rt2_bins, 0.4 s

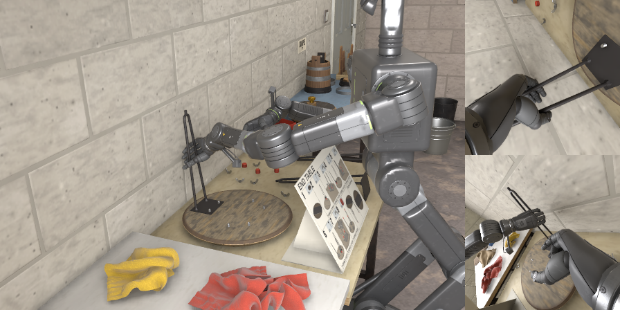R 387 -254 237, 1 95 -30, 98 -7 -18, 36, tips 15 11 124, 15 80 126, 6 44 74, -10 40 66, -22 39 60. L 624 -152 183, 82 1 -57, 10 98 16, 29, tips 15 -22 123, 21 -70 124, 4 -62 121, -13 -68 122, -28 -68 108. Base. Camera 381 1360 818, 5 -93 -37, -100 -4 -4

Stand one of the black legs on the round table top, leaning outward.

0 125 96 89 68 145 61 220 128 137 128 128 119 128 128 128 128 128 128 128 128 128 128 127 128 128 128 128 128 44 128 146 129 128 109 129 128 104 131 128 108 128 129 101 124 128 128 128
